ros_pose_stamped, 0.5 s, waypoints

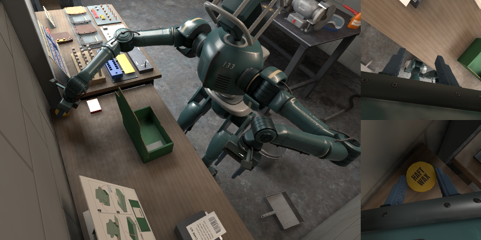R 669 -371 809, 35 -37 -86, -72 -69 1, 57. L 364 329 972, 26 -8 -96, 25 -96 15, 60. Base. Camera 788 443 1647, -49 -42 -77, -75 64 13
right_pose: {position: {x: 0.6694, y: -0.3711, z: 0.8093}, orientation: {x: 0.888, y: -0.376, z: 0.241, w: 0.108}}
right_gripper: {position: 0.0570}
left_pose: {position: {x: 0.3644, y: 0.3285, z: 0.9720}, orientation: {x: 0.981, y: 0.135, z: 0.126, w: 0.059}}
left_gripper: {position: 0.0602}
base: {forward: 0.0000, left: 0.0000, turn_left: 0.000}

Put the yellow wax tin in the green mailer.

right_pose: {position: {x: 0.6618, y: -0.3646, z: 0.9093}, orientation: {x: 0.889, y: -0.376, z: 0.241, w: 0.107}}
right_gripper: {position: 0.0537}
left_pose: {position: {x: 0.3640, y: 0.3287, z: 0.9723}, orientation: {x: 0.981, y: 0.135, z: 0.126, w: 0.059}}
base: {forward: 0.0007, left: 0.0000, turn_left: 0.000}
